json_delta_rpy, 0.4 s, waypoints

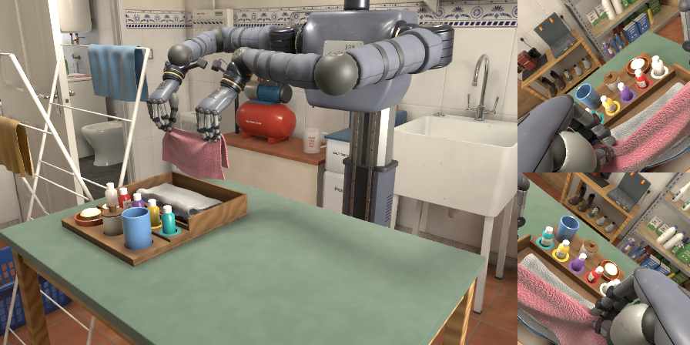R 430 -386 229, -3 11 -99, 99 11 -2, 0, tips 16 43 123, 23 55 127, 4 55 126, -13 47 122, -28 49 109. L 432 -215 226, -3 -10 -99, -99 13 2, 0, tips 14 -43 123, 21 -55 126, 2 -55 126, -13 -47 122, -27 -49 109. Base. Camera 1237 634 507, -73 -61 -32, -64 77 -1

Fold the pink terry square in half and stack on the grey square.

{"right": {"position": {"x": -1.3, "y": -2.5, "z": -12.3}, "rotation": {"roll": -0.5, "pitch": 1.7, "yaw": -0.2}, "thumb": {"thumb_x": 3.6, "thumb_y": 31.8, "thumb_z": -18.0}, "index": {"index_x": -4.6, "index_y": -23.8, "index_z": -11.3}, "middle": {"middle_x": 0.7, "middle_y": -11.7, "middle_z": -5.5}, "ring": {"ring_x": 0.0, "ring_y": -0.1, "ring_z": 0.0}, "little": {"little_x": 0.1, "little_y": 0.0, "little_z": 0.0}}, "left": {"position": {"x": -2.1, "y": -0.5, "z": -12.3}, "rotation": {"roll": 0.0, "pitch": 1.6, "yaw": 0.0}, "thumb": {"thumb_x": 6.2, "thumb_y": -31.4, "thumb_z": -17.4}, "index": {"index_x": -2.0, "index_y": 22.6, "index_z": -11.1}, "middle": {"middle_x": 2.2, "middle_y": 12.9, "middle_z": -7.0}, "ring": {"ring_x": 0.2, "ring_y": -0.4, "ring_z": -0.3}, "little": {"little_x": 0.1, "little_y": 0.0, "little_z": 0.0}}}
